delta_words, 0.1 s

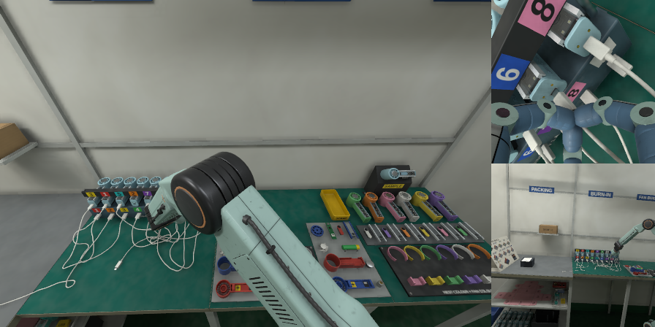R -245 637 539, 3 72 69, 10 69 -72, 0, tips 0 -6 131, 8 4 132, -8 4 132. Base. Camera 731, 0 59 81, 100 0 0

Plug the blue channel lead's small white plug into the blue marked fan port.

R left 1 away 3 close 1t500504497i491496493m509495493 B500500500
